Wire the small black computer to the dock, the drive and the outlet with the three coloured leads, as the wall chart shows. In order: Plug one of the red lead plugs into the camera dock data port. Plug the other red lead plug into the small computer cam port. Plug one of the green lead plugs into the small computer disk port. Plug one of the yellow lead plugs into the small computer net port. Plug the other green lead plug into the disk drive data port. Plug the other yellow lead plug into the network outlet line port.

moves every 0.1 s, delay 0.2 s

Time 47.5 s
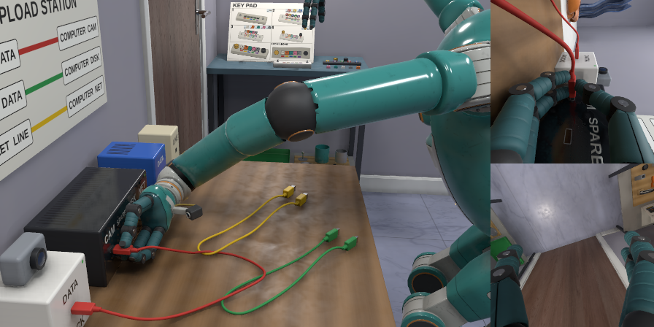C522 R555543643500600500460500408126t500425646i512574647m488574647e627504644 L455605424475510404491401492003t500510645i512490646m488491646e520556447

L492500501
hold
L495500500
L497500500
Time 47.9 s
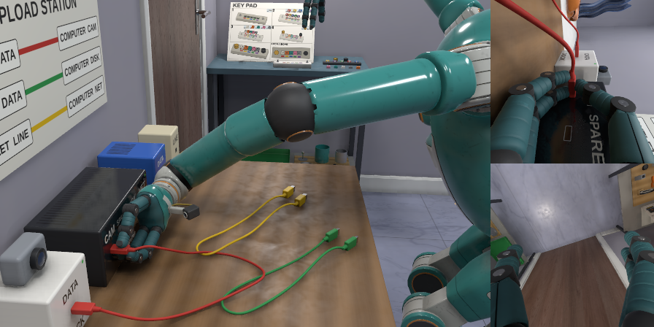C522 R555543643500600500460500408126t500425646i512574647m488574647e627504644 L454605425476510404491401492003t500510645i512490646m488491646e520557448

L499500500
L501500500
L503500500
hold
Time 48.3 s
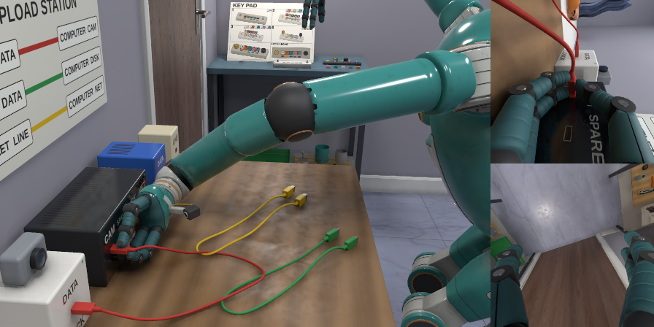C522 R555543644500600500460500408126t500425646i512574647m488574647e627504644 L454605425475510404491401492003t500510645i512490646m488491646e520556447

hold
L501500500
L500500500t500484492i500513494m500513494
Lt500495498i500505498m500505498
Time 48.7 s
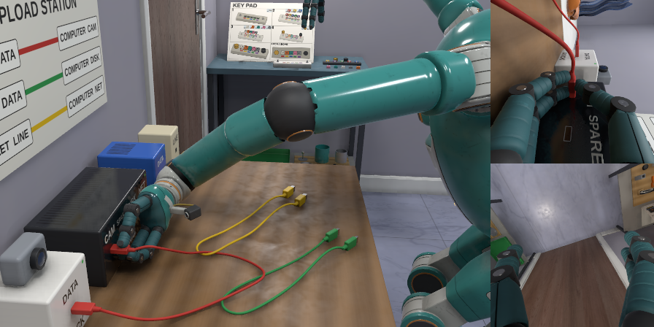C522 R555543644500600500460500408126t500425646i512574647m488574647e627504644 L454605425474510404491401492003t500510645i512490646m488491646e520556447

Lt500501500i500499500m500499500
Lt500502500i500498500m500498500
Lt500503500i500497500m500497500
Lt500504500i500496500m500496500
Lt500505500i500495500m500494500
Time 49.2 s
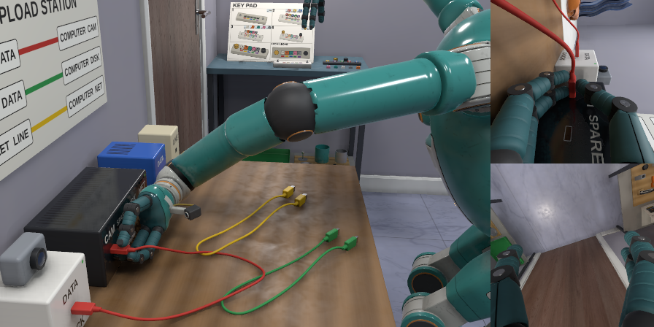C522 R555543644500600500460500408126t500425646i512574647m488574647e627504644 L454605425474510404491401492008t500513645i512488646m488488646e520556447

hold
Lm500497500
Lm500498500
L501500502
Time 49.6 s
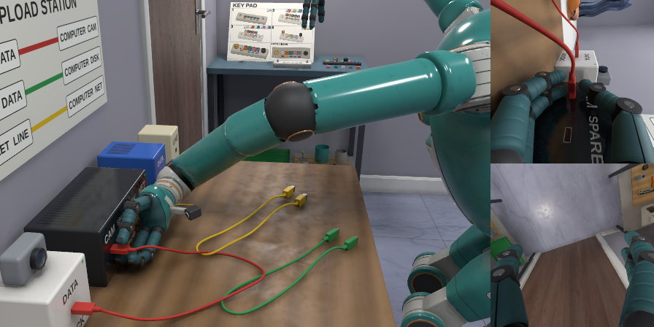C522 R555543643500600500460500408126t500425646i512574647m488574647e627504644 L454604424475510404491401492017t500518645i512483646m488484646e520556447

L505497510m500498500
L511492518501500500500
L520482518506499500500
L526474513514499499500
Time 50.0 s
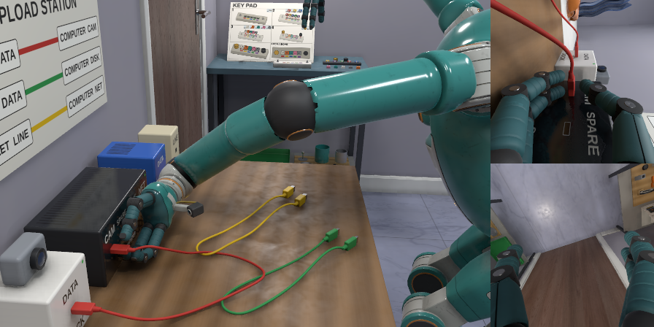C522 R555543643500600500460500408126t500425646i512574647m488574647e627504644 L457603429474511404491401491018t500518645i512483646m488483646e520554446

L526471506525499498500
L523471500534498497500t500501500
L521474496538498497500
L521477495540498497500
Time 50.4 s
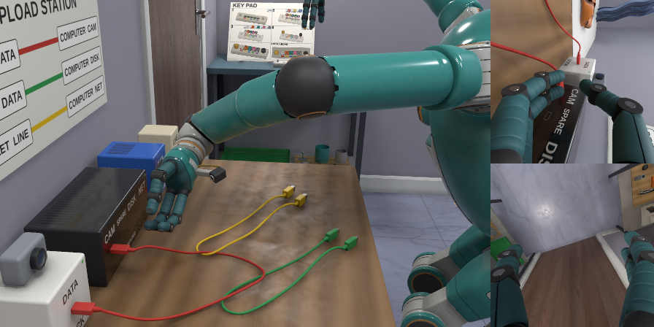C522 R555543644500600500460500408126t500425646i512574647m488574647e627504644 L467592432476543413489410458019t500518645i512483646m488482646e527539430

L522481494540498497500
L524483493540497498500i500499500
L524487493537488500500
L523490494532477502500
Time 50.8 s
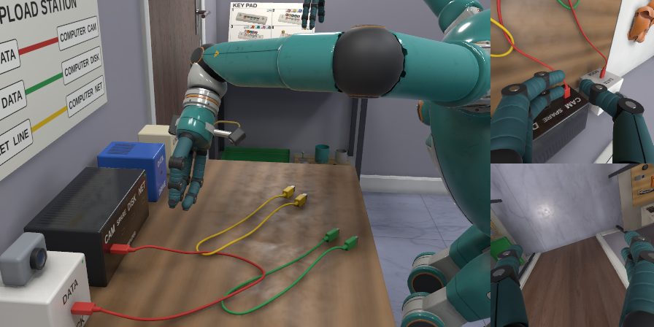C522 R555543644500600500460500408126t500425646i512574647m488574647e627504644 L477584431480585452487449415019t500519645i512483646m488482646e545528410

L522493496527470504500
L523495496523466506500
L524497496518464507500e532496484
L524498496513462507500e530499486
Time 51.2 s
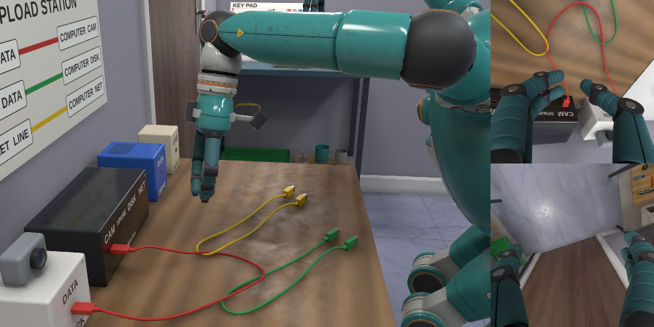C522 R555543644500600500460500408126t500425646i512574647m488574647e627504644 L488581430487598485529489405020t500519645i512482646m488482646e560523400

L523499497508460506500
L523501497504459504500
L523501498502459502500
L522501498501459501500
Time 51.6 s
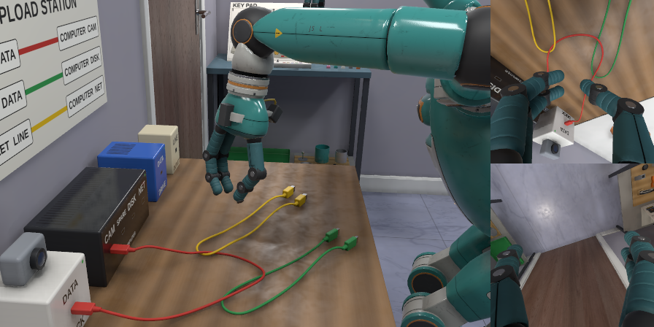C522 R555543643500600500460500408126t500425646i512574647m488574647e627504644 L498581428485598490578506437020t500519645i512482646m488482646e571522396

L521503498500458500500
L520503498500458500500e502501499
L520503498500458500500
L518503498500457500500
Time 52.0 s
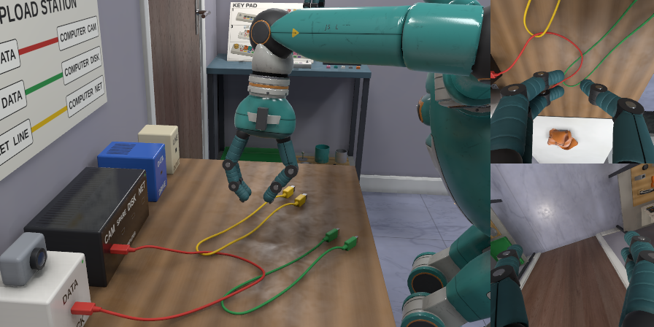C522 R555543644500600500460500408126t500425646i512574647m488574647e627504644 L508582427493598484600506495020t500519645i512482646m488482646e574521395

L517504498500457500500
L516504498500457500500
L515505498500457500500e503501499
L514505498500457501500e505501498
